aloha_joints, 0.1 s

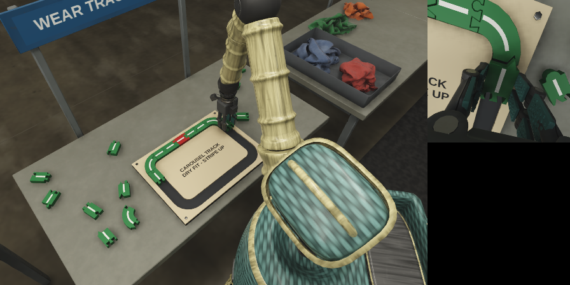R joints 163 28 -61 126 6 -22 -30, 296 -689 60, 0 0 -100, -64 -77 0, 43. Torso joints 636. Base. Camera 221 263 1090, 9 -62 -78, -99 -14 0
[2.844, 0.485, -1.057, 2.201, 0.098, -0.381, -0.524, 0.38, 0.636, 0.000, 0.000, 0.000]

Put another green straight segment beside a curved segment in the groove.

[2.842, 0.491, -1.055, 2.198, 0.097, -0.378, -0.525, 0.30, 0.636, 0.000, 0.000, 0.000]
